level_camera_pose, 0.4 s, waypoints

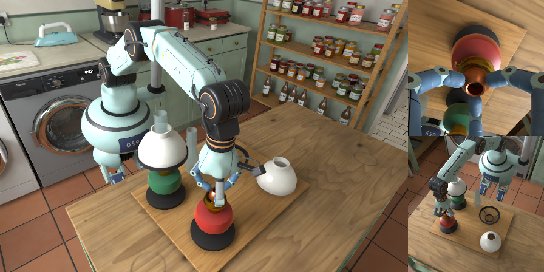R 46 470 426, 0 100 0, -85 1 -53, 30, tips 0 -24 132, 20 10 133, -19 10 133. Base. Camera 633, 2 58 82, 100 -4 0
R512618356500600500415501447030t500500500i500500500m500500500 B500500500

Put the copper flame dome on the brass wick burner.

R511620356501600500415501447015t500505498i494495496m508497496
